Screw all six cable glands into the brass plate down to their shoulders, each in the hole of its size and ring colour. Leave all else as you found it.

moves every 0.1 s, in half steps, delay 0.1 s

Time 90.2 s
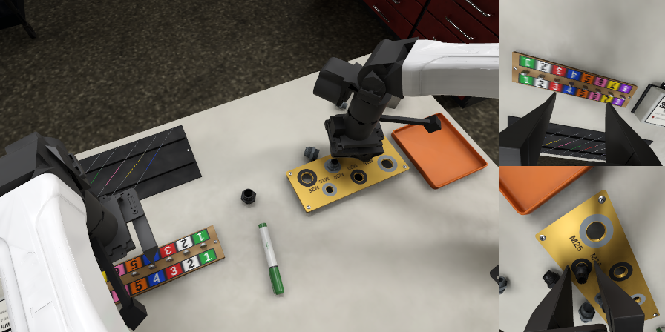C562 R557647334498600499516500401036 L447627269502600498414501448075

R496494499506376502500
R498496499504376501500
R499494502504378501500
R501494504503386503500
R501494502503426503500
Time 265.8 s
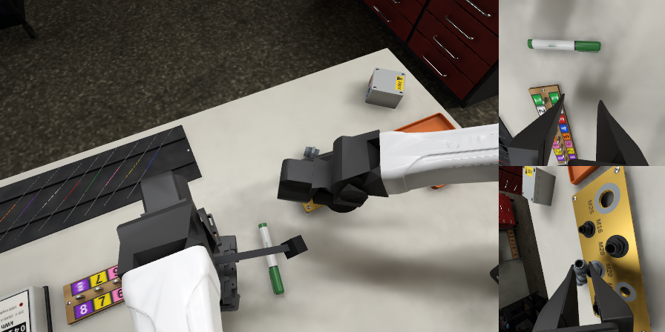C562 R544636326508574566536560428022 L489630267508600499511499401051

R480492476501434457500
R478494473502434455500
R478498473504436453500
R479502472504436453500
R477506469505436452500
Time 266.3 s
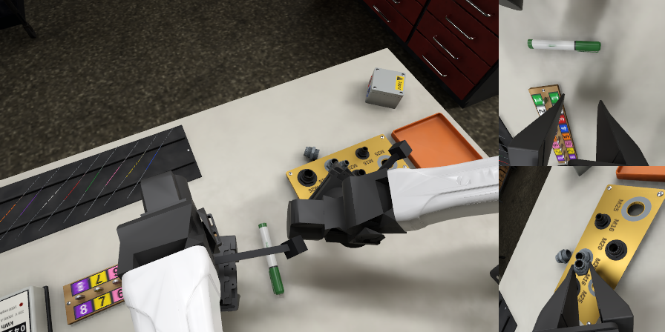C562 R539637319500573568590531468022 L489630267508600499511499401051

R478512467506440454500
R484522473506452460500
R494528482504468470500
R498520491503484482500
R501514498503494490500
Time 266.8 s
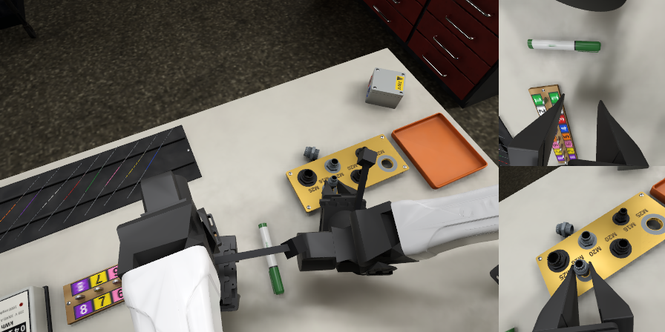C562 R535642313497572569600503501022 L489630267508600499511499401051

hold
hold
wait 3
R501514498501498496500
R501522496499498496500
R503524497
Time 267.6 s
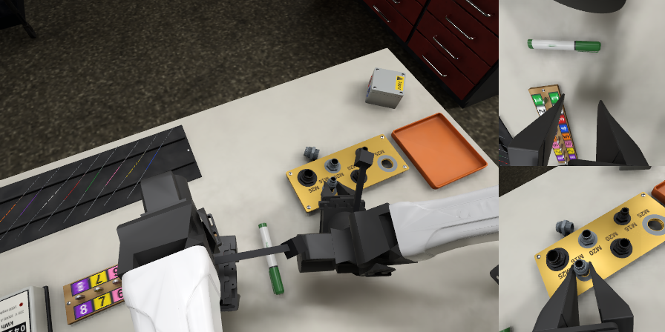C562 R535643313497572569600502502022 L489630267508600499511499401051

R503522497
R502520499
R501520498
R503520497
R501518496
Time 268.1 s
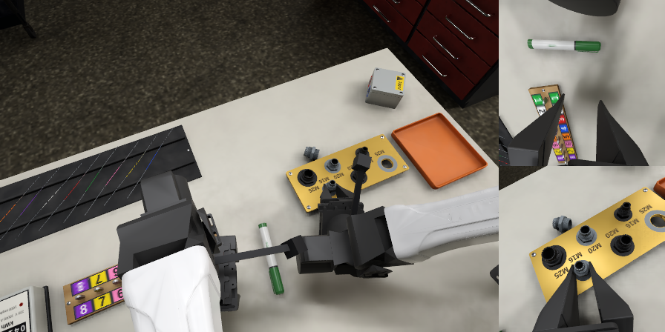C562 R536646313498572569600501502022 L489630267508600499511499401051

R501518496497498497500
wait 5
R501508498498500499517 L480494497500490500500
R498500499500500500500 L460488494502480501500
L450492493502478501500
R496498499498502501500 L456496494502480501500
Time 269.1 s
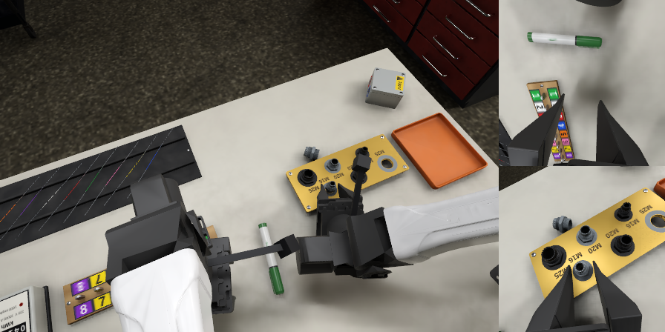C562 R536645313498572570600501502039 L484629266508600500519498402051

R496486501488506505500 L472498497
R494474498477514508500
R496472499460524512500
R496474499448532515500
R498486499442536516500
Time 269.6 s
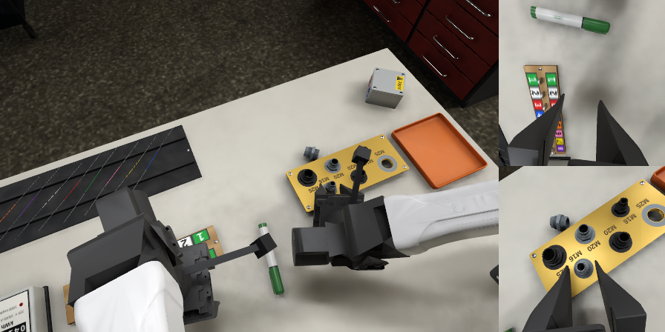C562 R536643313502584555599504490039 L480630265508600500525498403051

R501496498440536515500
R499502498440538515500
R499506498444536514500
R496514499455530513500
R496520499469520508500
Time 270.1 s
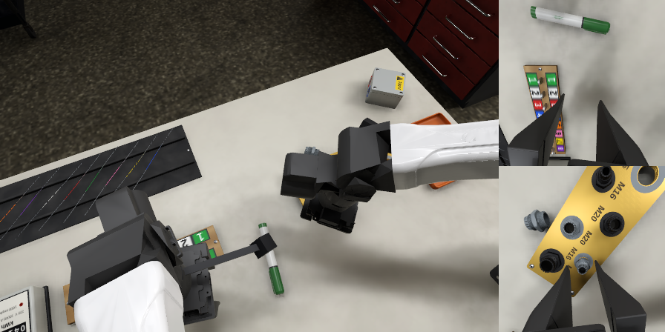C562 R535643313500600509591504460039 L480630265508600500525498403051

R498518501482512504500
hold
hold
hold
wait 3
R498502499500500500461
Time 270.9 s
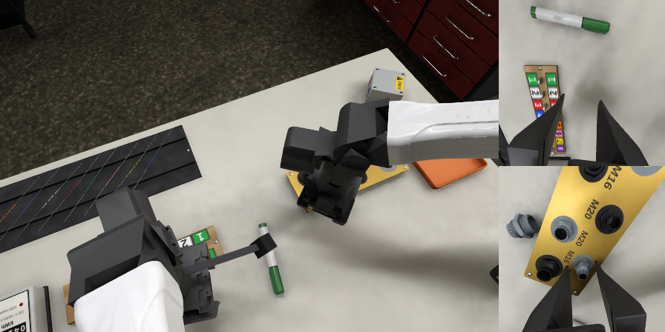C562 R535645313497600499589502454039 L480630265508600500525498403051

R499500498500498500500
R500500500
R498502501500508500500
R499510502498544499500
R501516502499586498500
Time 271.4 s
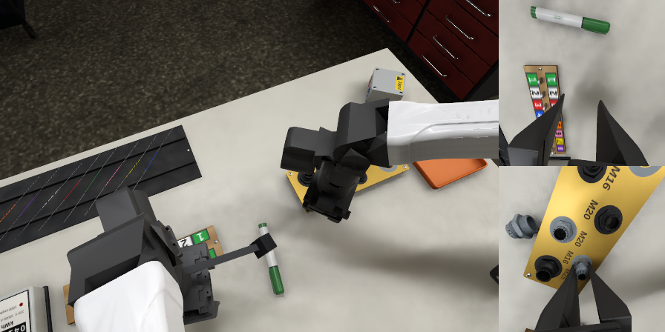C562 R536645313498600499587502450019 L480630265508600500525498403051

R499518502499610498500
R499516502497616497500
R500516500497618497500
R500516500497618497500
R499516502497618497500
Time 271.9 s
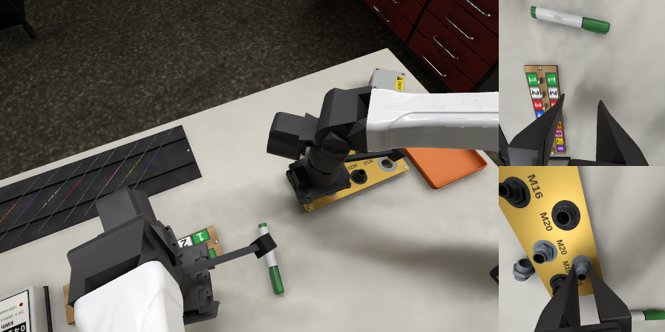C562 R536645313498600500523500403019 L480630265508600500525498403051

R498516501497616497500
R498510501496616499500
R496504501498616501500
R496504501498618501500
R496504501498618501500
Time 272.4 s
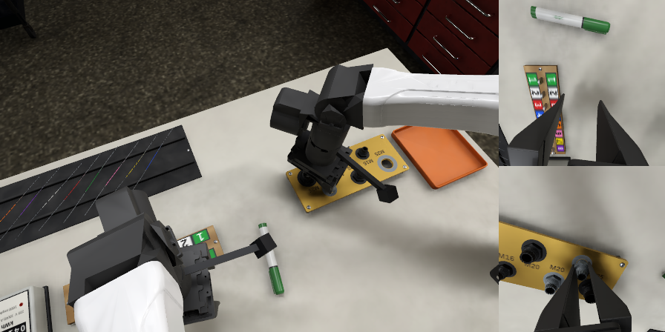C562 R536645313497600500424498435019 L480629265508600500525498403051

R495504503498616501500
R497506503498618501500
R497506503498616501500
R497506503498616501500
R496506501498614501500
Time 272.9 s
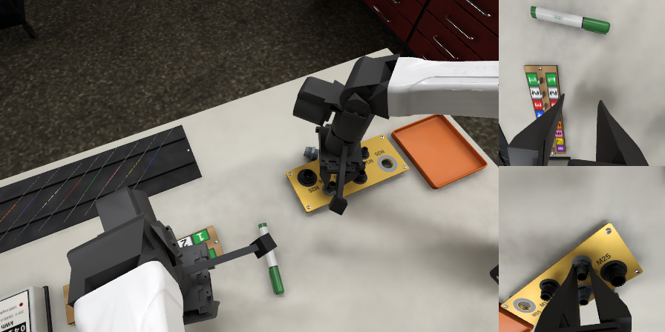C562 R536645313497600500404498528019 L480629265508600500525498403051

R495506497498608501500
R498506501498572499500
R499506504500532500517
hold
hold
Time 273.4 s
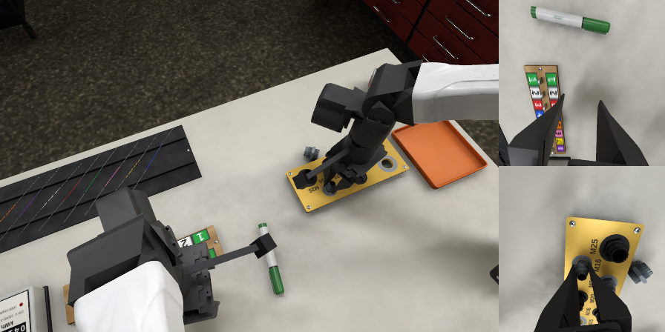C562 R535645313497600499436499577028 L480629265508600500525498403051

hold
R499500502500494500500
R501500502502454501500
R499498502502410499500
R497500503502384501500
